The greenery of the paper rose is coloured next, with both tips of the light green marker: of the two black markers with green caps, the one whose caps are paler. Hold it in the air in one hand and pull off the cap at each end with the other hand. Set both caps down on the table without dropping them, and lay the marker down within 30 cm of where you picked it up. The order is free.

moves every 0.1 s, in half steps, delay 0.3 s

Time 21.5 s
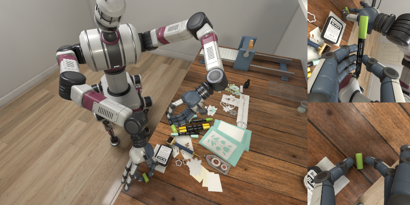C545 R491667321511588454411488456030t500476643i523591639m500524646r477590639e416603387 L519632364426559469436424508006t500514644i523490647m500490647r477490646e557576459

R525416551501506464500i500504497r500504496
R526414558502506462500i500503498r500504496
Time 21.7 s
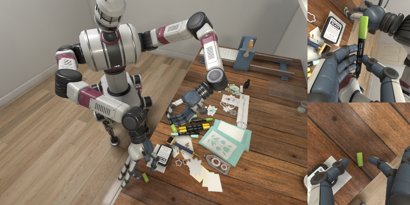C545 R491661322515587454410493457041t500470645i523596635m500528646r477597634e413599387 L519632364426559469436424508006t500514644i523490647m500490647r477490646e557576459

R528414560502506462500
R528412559502506462500i500504496r500503498
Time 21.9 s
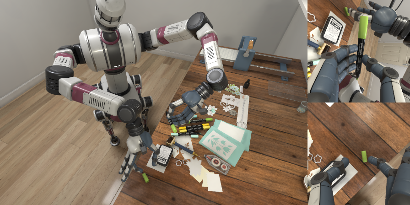C545 R493653326524585453409503459039t500470645i523596634m500527646r477599632e407594386 L519632364426559469436424508006t500514644i523490647m500490647r477490646e557576459

R528412559500506461500i500504496
R528416559500506461500r500504496
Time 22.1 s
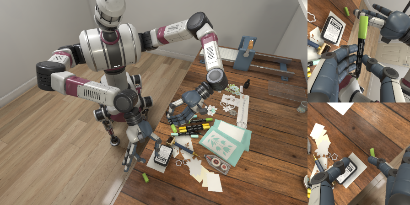C545 R496644332535581453409516461038t500471645i523597634m500527646r477599632e401589386 L519632364426559469436424508006t500514644i523490647m500490647r477490646e557576459

R530426555501506464500r500502498
R532442545501504466500e485494500
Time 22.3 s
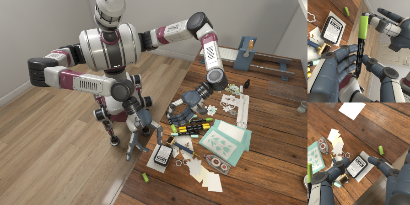C545 R499634338544576452411528463038t500471645i523599632m500527646r477599632e397585386 L519632364426559469436424508006t500514644i523490647m500490647r477490646e557576459

R533474530501504470500
R535506516501504477500
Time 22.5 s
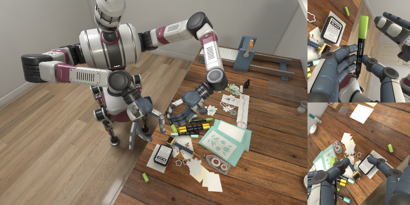C545 R502625344553569450415540465038t500471645i523601630m500527646r477601630e393581387 L519632364426559469436424508006t500514644i523490647m500490647r477490646e557576459

R533520504501502487500
R526522500
